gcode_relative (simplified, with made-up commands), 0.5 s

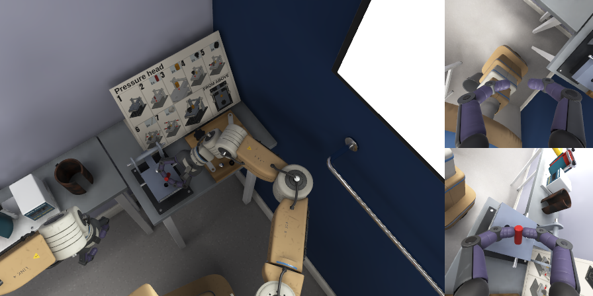R 498 -159 955, 8 76 -64, 75 38 54, 9, tips 0 -13 130, 0 12 130. L 367 75 1025, 0 0 -100, 70 -71 0, 27, tips 0 22 130, 0 -21 131. Base. Camera 59 -165 2080, 38 -17 -91, -41 -91 0

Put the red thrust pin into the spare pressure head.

T1 G91 G1 X-0.8 Y4.8 Z1.7 A13.8 B13.3 C-5.3 S0.0
T2 G91 G1 X0.0 Y0.0 Z0.0 A0.0 B0.0 C0.0 S27.4
